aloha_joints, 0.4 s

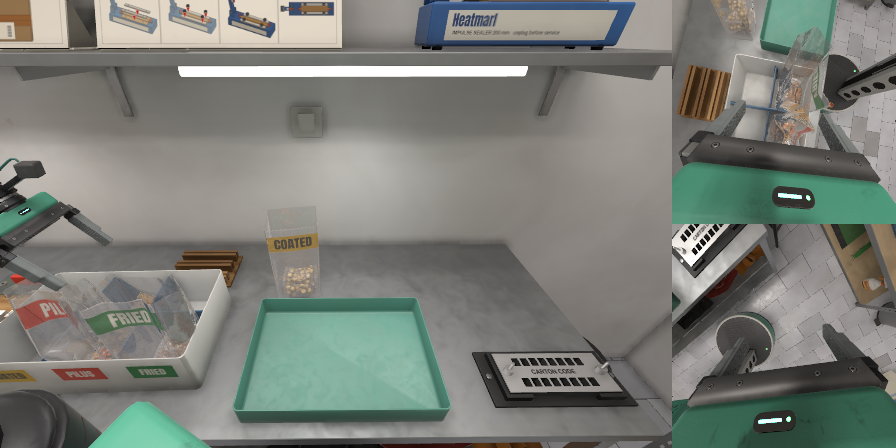R joints 109 101 -79 133 103 -107 33, 331 -467 1127, 15 -1 -99, 1 -100 1, 110. L joints 89 122 -76 105 126 -95 -73, 264 621 1106, 25 -48 -84, -88 -47 1, 110. Torso joints 631. Base. Head 26 34. Camera 131 39 1440, 74 36 -57, 44 -90 0
[1.560, 2.137, -1.326, 1.837, 2.203, -1.661, -1.283, 1.00, 1.908, 1.757, -1.376, 2.322, 1.802, -1.876, 0.584, 1.00, 0.631, 0.000, 0.000, 0.000, 0.451, 0.601]

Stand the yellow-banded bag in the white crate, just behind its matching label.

[1.512, 1.973, -1.285, 1.916, 2.155, -1.519, -1.068, 1.00, 1.908, 1.757, -1.377, 2.321, 1.802, -1.876, 0.584, 1.00, 0.631, 0.000, 0.000, 0.000, 0.451, 0.601]
